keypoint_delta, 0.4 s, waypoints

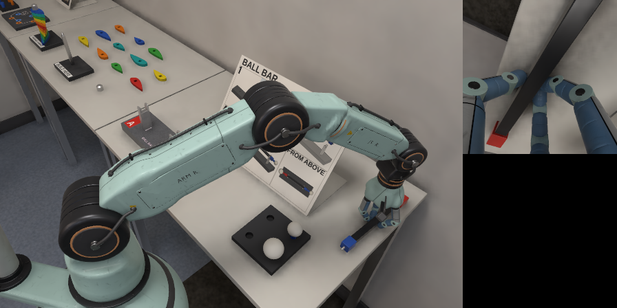R 381 806 585, 0 100 0, -61 0 79, 10, tips 0 -26 146, 5 3 146, -6 3 146. Base. Camera 820, 0 70 72, 100 0 0

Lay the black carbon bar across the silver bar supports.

R498487499498499502504500495t500514494i482490487m518490487 B500500500
